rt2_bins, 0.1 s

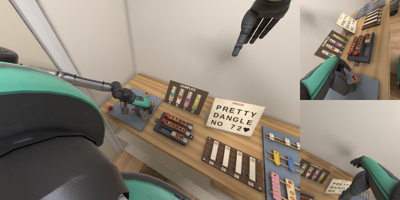R 552 52 1225, 0 0 -100, 100 0 0, 96, tips 15 -12 123, 21 106 124, 4 106 125, -13 107 122, -28 104 102. L 352 308 863, 0 0 -100, -78 62 0, 25, tips 15 -19 124, 15 -74 126, 6 -43 74, -10 -41 66, -21 -39 59. Base. Head 37 46. Camera 83 49 1389, 52 42 -74, 60 -80 -3

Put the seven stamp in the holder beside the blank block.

0 128 128 128 128 128 128 0 128 128 128 128 128 128 128 128 128 128 128 128 128 128 128 128 128 126 128 128 127 195 128 126 128 128 130 128 128 128 128 128 128 128 128 128 128 128 128 128 128 128
